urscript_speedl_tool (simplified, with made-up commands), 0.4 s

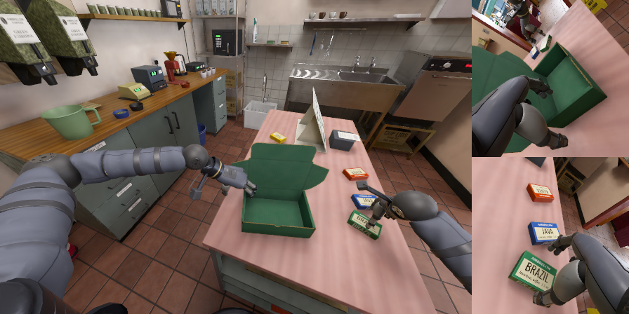R 492 526 300, 0 100 0, 72 0 70, 80, tips 15 -1 124, 24 94 125, 7 94 125, -10 40 66, -21 39 60. L 8 469 355, 11 97 20, -99 9 12, 79, tips 15 0 125, 24 -94 126, 6 -94 125, -10 -41 66, -22 -39 59. Base. Camera 598, 0 64 77, 100 0 0

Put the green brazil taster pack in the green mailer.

right: speedl(in_tool([0.000, 0.001, 0.057, 0.00, 0.01, 0.01]), a=5)
right: rq_move(69)
right: set_thumb([0.001, 0.018, 0.000])
right: set_index([0.000, -0.012, 0.000])
right: set_middle([-0.001, -0.011, 0.000])
right: set_ring([0.000, 0.000, 0.000])
right: set_little([0.000, 0.000, -0.002])
left: speedl(in_tool([0.000, 0.000, 0.000, 0.00, 0.00, 0.00]), a=5)
left: rq_move(44)
left: set_thumb([0.000, 0.000, 0.000])
left: set_index([0.000, 0.000, 0.000])
left: set_middle([0.000, 0.000, 0.000])
left: set_ring([0.000, 0.000, 0.000])
left: set_little([0.000, 0.000, 0.000])
set_base([0.000, 0.000, 0.000])
